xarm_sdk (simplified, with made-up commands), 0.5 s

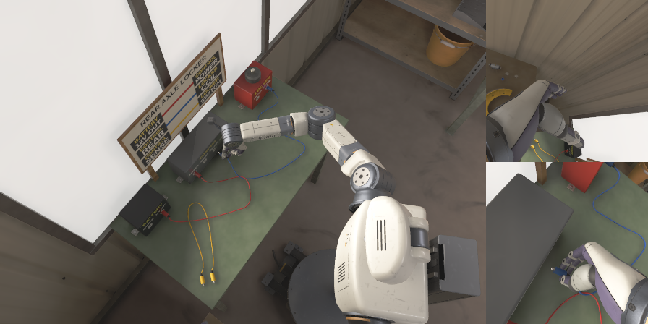R 566 -415 806, 36 37 -85, -39 -77 -50, 7, tips 14 35 125, 25 58 126, 5 57 126, -10 43 56, -22 42 51. L 472 279 1370, 79 -54 -29, -42 -82 39, 96, tips 15 12 123, 21 -106 124, 4 -106 125, -13 -107 122, -28 -104 102. Base. Camera 338 229 2265, 10 -39 -92, -99 -16 -4
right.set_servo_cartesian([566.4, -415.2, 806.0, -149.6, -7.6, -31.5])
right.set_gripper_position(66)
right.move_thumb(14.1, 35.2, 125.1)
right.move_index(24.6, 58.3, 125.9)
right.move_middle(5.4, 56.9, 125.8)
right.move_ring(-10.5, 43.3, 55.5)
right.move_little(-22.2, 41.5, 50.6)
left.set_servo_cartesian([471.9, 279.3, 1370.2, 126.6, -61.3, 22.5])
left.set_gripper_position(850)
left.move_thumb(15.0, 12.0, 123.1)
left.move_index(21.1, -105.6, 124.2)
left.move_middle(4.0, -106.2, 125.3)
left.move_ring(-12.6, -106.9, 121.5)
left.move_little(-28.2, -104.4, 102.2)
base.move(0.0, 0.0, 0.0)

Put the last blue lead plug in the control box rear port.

right.set_servo_cartesian([586.8, -425.2, 807.3, -150.0, -2.8, -35.0])
right.set_gripper_position(0)
right.move_thumb(16.7, 56.9, 117.3)
right.move_index(22.2, 47.3, 121.9)
right.move_middle(5.2, 47.5, 121.5)
right.move_ring(-10.7, 43.5, 55.4)
right.move_little(-21.8, 41.5, 50.6)
left.set_servo_cartesian([471.6, 279.5, 1370.4, 126.5, -61.4, 22.6])
base.move(0.2, 0.0, 0.0)
